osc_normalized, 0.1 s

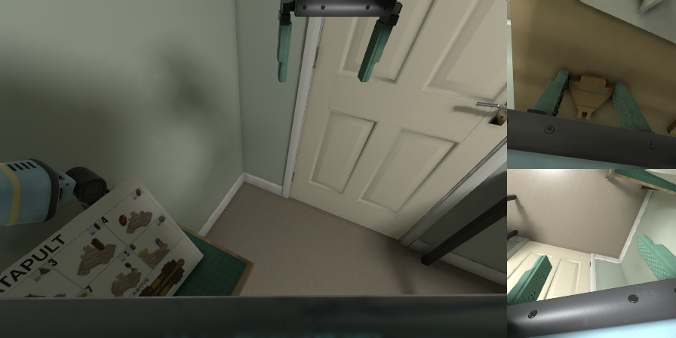R 419 -106 498, 0 0 -100, 0 100 0, 110. L 436 403 13, 0 0 -100, -91 42 0, 57. Base. Camera 91 -1 641, 68 0 -73, -1 -100 0

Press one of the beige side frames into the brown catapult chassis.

[0.000, 0.000, 0.000, 0.000, 0.000, 0.000, -1.00, 0.000, 0.000, 0.000, 0.000, 0.000, 0.000, 0.18, 0.000, 0.000, 0.000]
